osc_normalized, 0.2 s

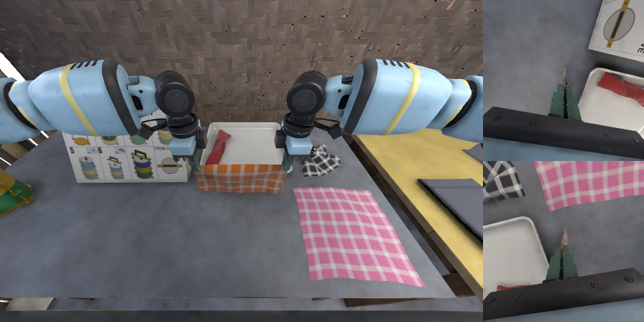R 517 -130 959, 0 0 -100, -100 0 0, 2. L 514 133 960, 0 0 -100, 100 0 0, 2. Base. Head 0 46. Camera 198 0 1304, 70 0 -72, 0 -100 0

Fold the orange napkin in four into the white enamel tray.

[0.095, 0.000, 0.014, 0.003, -0.034, 0.000, 0.91, 0.093, 0.000, 0.018, -0.003, -0.039, -0.003, 0.90, 0.000, 0.000, 0.000, 0.000, 0.000]
